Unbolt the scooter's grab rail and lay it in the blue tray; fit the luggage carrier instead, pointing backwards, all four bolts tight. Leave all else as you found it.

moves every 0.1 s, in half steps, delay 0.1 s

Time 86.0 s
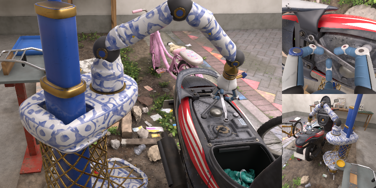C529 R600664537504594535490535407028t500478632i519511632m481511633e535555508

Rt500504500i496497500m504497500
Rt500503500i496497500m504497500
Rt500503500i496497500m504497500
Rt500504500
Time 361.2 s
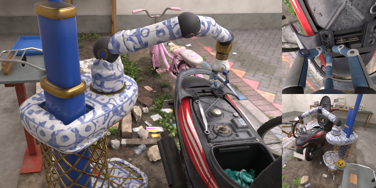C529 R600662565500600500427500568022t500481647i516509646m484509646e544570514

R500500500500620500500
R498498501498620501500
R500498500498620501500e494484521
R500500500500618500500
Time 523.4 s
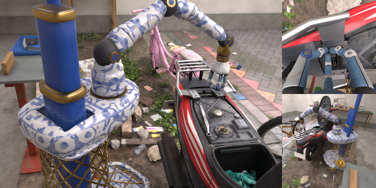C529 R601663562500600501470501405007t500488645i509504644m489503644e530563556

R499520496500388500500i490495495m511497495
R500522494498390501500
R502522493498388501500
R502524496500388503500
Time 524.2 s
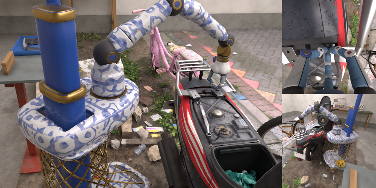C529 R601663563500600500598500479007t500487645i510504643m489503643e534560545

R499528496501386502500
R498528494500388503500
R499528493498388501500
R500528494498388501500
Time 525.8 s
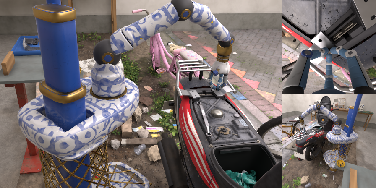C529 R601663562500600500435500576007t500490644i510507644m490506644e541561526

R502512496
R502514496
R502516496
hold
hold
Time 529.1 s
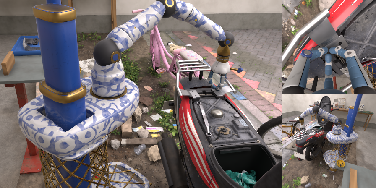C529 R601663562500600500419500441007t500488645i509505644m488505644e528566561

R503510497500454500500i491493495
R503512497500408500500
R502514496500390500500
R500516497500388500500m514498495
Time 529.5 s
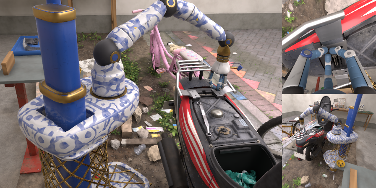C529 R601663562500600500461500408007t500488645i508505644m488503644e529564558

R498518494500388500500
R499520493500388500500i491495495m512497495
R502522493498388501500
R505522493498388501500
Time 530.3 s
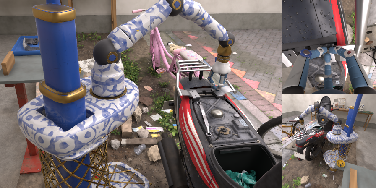C529 R602663563501600500598499479008t500486646i509503644m489502643e534560546

R499528498498388501500
R499528496498388501500
R499528493501388502500
R501528492501386502500
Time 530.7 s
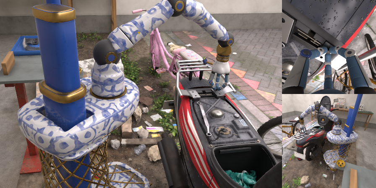C529 R601663563501600501587499550008t500487645i510504644m490503643e536559540

R501528492498388501500
R502528493498396501500
R502528493498434501500
R502528493498474501500
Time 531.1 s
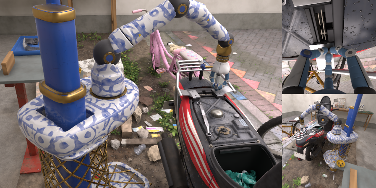C529 R601663563501600501535499594007t500488645i511505643m490505643e538559535

hold
hold
R502524493498454501500
R500520494498408501500
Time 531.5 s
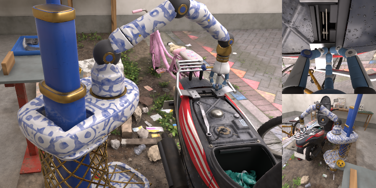C529 R601663563501600501511499599007t500489645i511505643m490505643e538559534

R500516494498392501500
R500512494498388501500
R500508494500388500500
R500508494500396500500
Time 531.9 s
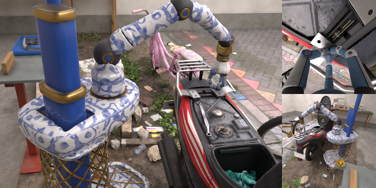C529 R601663562500600501443500582007t500490645i510506644m489506644e540560528

R500510494500434500500
R502512496500476500500
R502514496
R502516496
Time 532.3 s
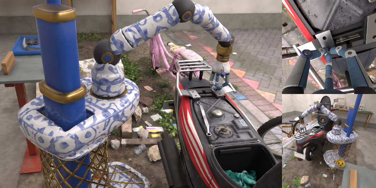C529 R601663562500600501421500561007t500489645i510506644m489506644e541561525

hold
hold
R502516496497546500500
R502516496496592501500
R502516496498610501500
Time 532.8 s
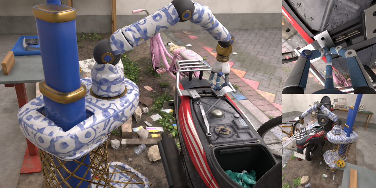C529 R601663562500600500454500589007t500489645i510506644m489506644e540560528

R502516496498612501500
R502516496498614501500
R502516496497612500500e496502522
R502516496497612500500e495504525
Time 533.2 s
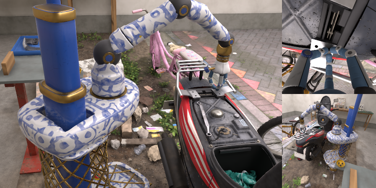C529 R601663562500600501525499597007t500489645i511505644m490506644e538559533

R502516496498612501500
R502516496498610501500
R500516494498612501500
R500516494496614501500
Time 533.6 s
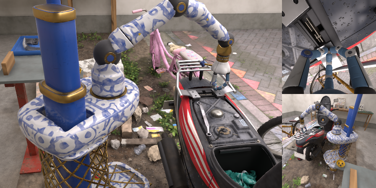C529 R601663562500600501588499547007t500489645i511504644m491506644e536559539

R500516494496612501500
R500516494498610501500
R500516494498612501500
R499516496498614501500
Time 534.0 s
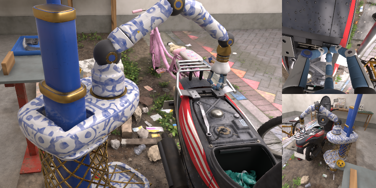C529 R601663562500600501594500466007t500488645i512503644m491505643e534559545

R500516497497612500500
R500516497496612501500
R500516497497612503500
R500516497498612501500
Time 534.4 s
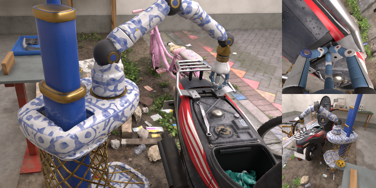C529 R601663562500600500538500408007t500487645i511502644m490504644e531561552

R500516497498612501500
R500514497498612501500
R502510496497612500500
R502508496497612500500
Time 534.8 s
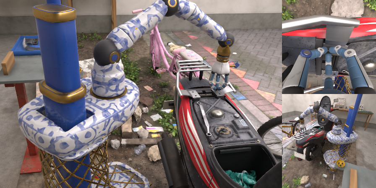C529 R601663562500600500458500409007t500487645i510503644m489504644e529563558

R500508497497604500500
R502508496498566501500
R502506496500526500500
hold
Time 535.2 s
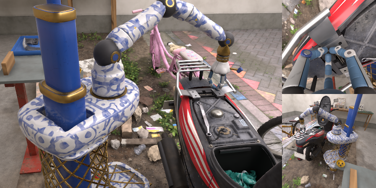C529 R601663562500600501419500441007t500488645i509504644m489504644e528565561

hold
R502510496498454501500
R500512497500408500500i491494495m512496495
R500514497500390500500
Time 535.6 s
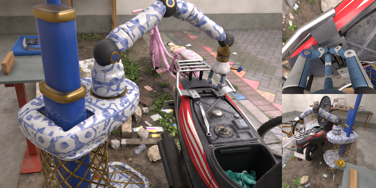C529 R601663562500600500443500418008t500487645i509505644m488503644e529564559

R497516497500388500500i492493495m513499495
R498518494500386500500
R498520491500388500500t500510496i490496495m511497496
R501522492500388503500
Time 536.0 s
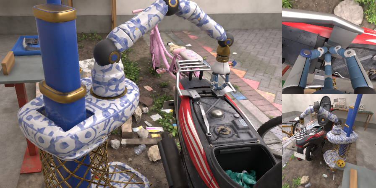C529 R601663562501600500522500402008t500486646i510503644m489503643e531561553

R503522492500388503500
R503524495498388501500
R503524497498388501500
R503526500498390501500
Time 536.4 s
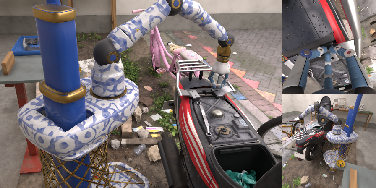C529 R601663562500600500591500459008t500486646i510503644m489502644e533560547

R501528502498388501500
R497528500500386500500
R496530495501388502500
R498530494500388503500
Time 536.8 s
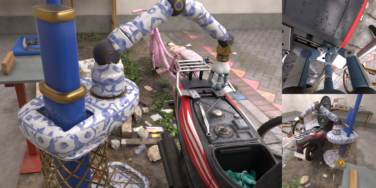C529 R601663563501600501595499530007t500487646i510504644m490503644e535559541

R499530493500386503500
R499530493498388501500
R499530493498396501500
R500530494500434503500
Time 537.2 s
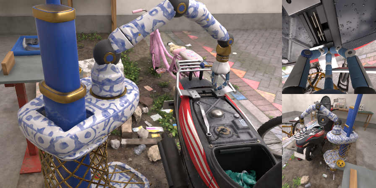C529 R601663563501600501543499590007t500488645i511505644m490505644e537559535

R500530494500474503500
R500530494
R500530494497500503500
hold
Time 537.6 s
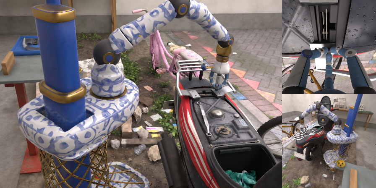C529 R601663563501600501533499594007t500489645i511505644m490505644e538559534

hold
R500526494498454501500
R502520496498408501500
R502516496498392501500
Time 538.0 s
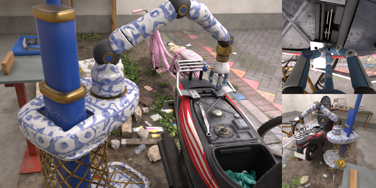C529 R601663563501600501501499600007t500489645i511506644m490505644e538559532

R502512496498388501500
R502510496498388501500
R502508496500394500500
R500510497500434500500
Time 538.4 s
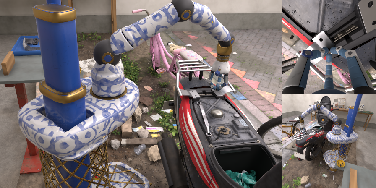C529 R601663562500600500428500570007t500490645i510507645m489506645e541561526

R500514497
hold
R502516496
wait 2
R502516496498546501500
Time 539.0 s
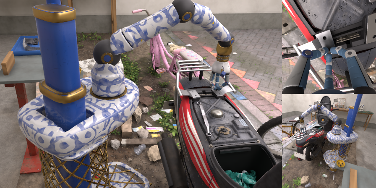C529 R601663562500600501421500562007t500490645i510506645m489506644e541561525

R500516497498592501500
R500516497498610501500
R500516497498610501500
R502516496497610500500
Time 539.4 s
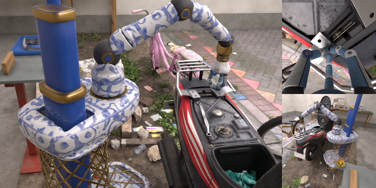C529 R601663562500600501474499596007t500490645i510506645m490506644e539560530

R502516496496612501500
R502516496498612501500
R500518497498612501500
R500516497498612501500
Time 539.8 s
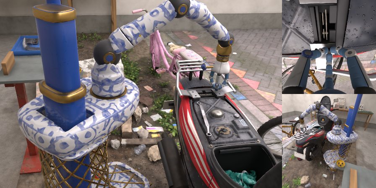C529 R601663562501600501554499584007t500489645i511505645m491506644e537559537

R500516497498610501500
R502518496498612501500
R502518496497614503500
R500516497497614503500
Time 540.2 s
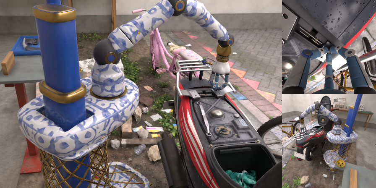C529 R601663562500600501600500507007t500488646i512504644m491505644e535559543

R500516497497612500500
R500518497497612500500
R500518497498612501500
R500516497498610501500
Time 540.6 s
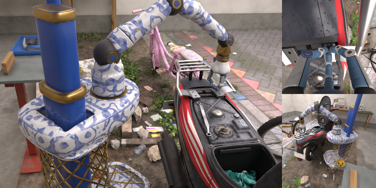C529 R601663562500600501572500431007t500487646i511503644m491504644e532560549

R500516497498612501500
R500516497498612501500
R502516499497614500500
R502514499497612500500
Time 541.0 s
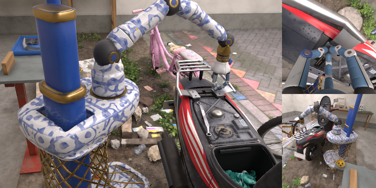C529 R601663562500600500498500400007t500487646i510503644m490504644e530562555

R502512499498612501500
R502510499498614501500
R500508497497604500500
R502508499499566498500
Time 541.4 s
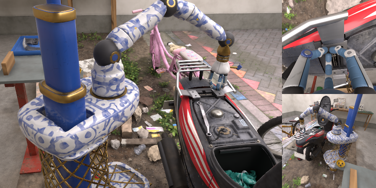C529 R601663562500600500432500426007t500488646i510504644m489505645e528565561

hold
R502508496
hold
hold
R500504497i490494494m512495494
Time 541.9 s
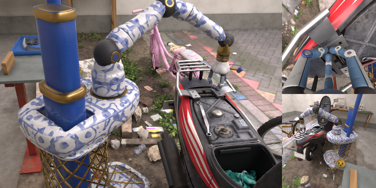C529 R601663562500600501420500441007t500488646i510505645m489505645e528565561

R500502500
R500498500
R499496498
hold
R502494499
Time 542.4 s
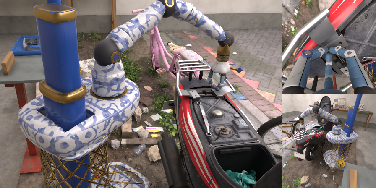C529 R601663562500600500419500441007t500488646i510504645m489505645e528565561

R502494499500502500500
hold
R499496498500500500500
hold
R500498500
hold
